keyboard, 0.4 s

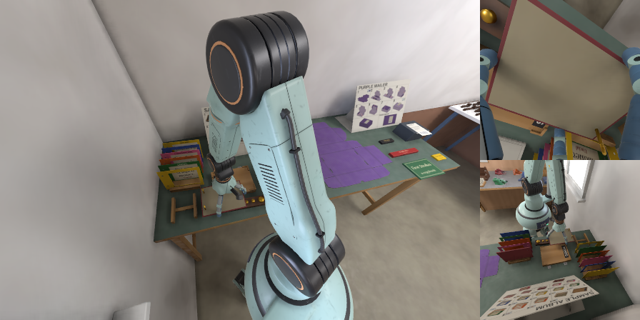R -63 650 341, 0 100 0, -97 0 -23, 142, tips 0 -86 143, 76 42 144, -76 43 144. Base. Head -43 50. Camera 731, 0 76 65, 100 0 0

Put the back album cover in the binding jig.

> d76 f19 w48 index 0 1 -1
